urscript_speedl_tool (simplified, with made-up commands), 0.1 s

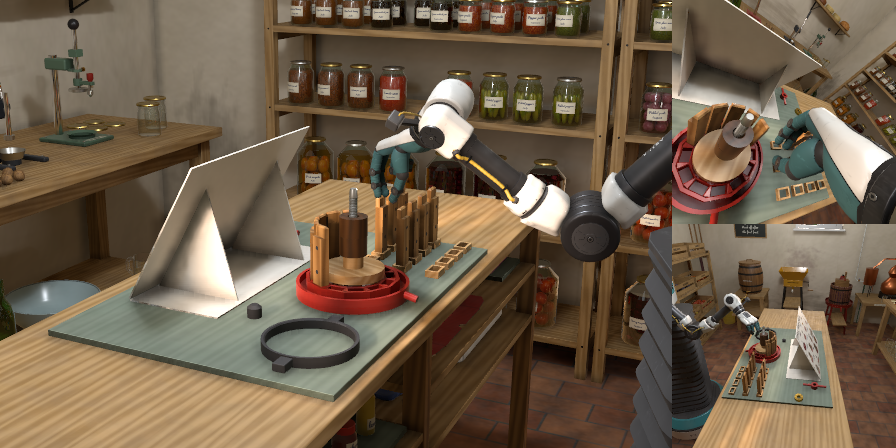R 96 440 1648, -12 99 9, -58 -14 80, 16, tips 15 31 125, 24 62 126, 6 62 126, -10 40 66, -22 39 59. Base. Camera 639, 0 29 96, 100 0 0

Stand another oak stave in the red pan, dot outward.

speedl(in_tool([-0.137, 0.166, 0.043, 0.19, -0.18, -0.47]), a=5)
rq_move(213)
set_thumb([0.000, 0.000, 0.000])
set_index([0.000, 0.000, 0.000])
set_middle([0.000, 0.000, 0.000])
set_ring([0.000, 0.000, 0.000])
set_little([0.000, 0.000, 0.000])
set_base([0.000, 0.000, 0.00])
